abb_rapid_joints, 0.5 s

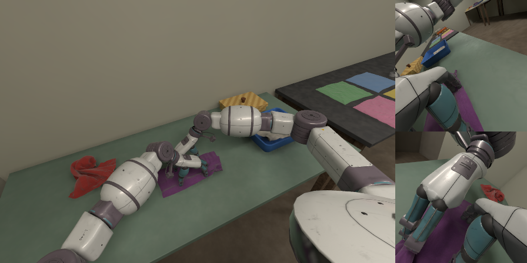R joints 118 38 -86 86 106 -59 -39, 819 -59 21, 1 0 -100, 17 98 0, 106, tips 21 -5 153, 30 121 154, 6 121 155. L joints 118 33 -87 94 109 -61 -46, 722 -37 21, 0 -1 -100, 16 99 -1, 105, tips 21 5 153, 30 -121 155, 6 -121 154. Torso joints 280. Base. Camera 242 221 773, 64 -41 -65, -57 -82 -5
T_ROB_R: MoveAbsJ [118.2,37.9,-85.6,85.6,105.7,-58.6,-39.1], vmax, fine, tool0;
T_ROB_R: g_MoveTo 105.8;
T_ROB_R: Set_thumb [21.1,-5.3,153.3];
T_ROB_R: Set_index [29.9,121.0,154.4];
T_ROB_R: Set_middle [6.0,120.6,154.6];
T_ROB_L: MoveAbsJ [118.3,33.1,-86.8,93.9,109.2,-61.2,-45.6], vmax, fine, tool0;
T_ROB_L: g_MoveTo 104.8;
T_ROB_L: Set_thumb [21.2,4.6,153.2];
T_ROB_L: Set_index [30.2,-120.6,154.5];
T_ROB_L: Set_middle [5.6,-120.5,154.4];
Set_torso [279.8];
Set_base [0.0,0.0,0.0];

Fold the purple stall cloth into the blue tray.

T_ROB_R: MoveAbsJ [118.2,37.8,-85.8,85.5,105.6,-58.7,-39.0], vmax, fine, tool0;
T_ROB_R: g_MoveTo 91.1;
T_ROB_R: Set_thumb [21.2,2.5,153.3];
T_ROB_R: Set_index [29.9,111.4,154.4];
T_ROB_R: Set_middle [5.8,111.9,154.5];
T_ROB_L: MoveAbsJ [118.2,32.9,-87.0,93.7,109.0,-61.3,-45.6], vmax, fine, tool0;
T_ROB_L: g_MoveTo 89.9;
T_ROB_L: Set_thumb [21.3,-3.7,153.2];
T_ROB_L: Set_index [30.2,-111.7,154.6];
T_ROB_L: Set_middle [5.6,-111.9,154.3];
Set_base [0.0,0.1,0.0];
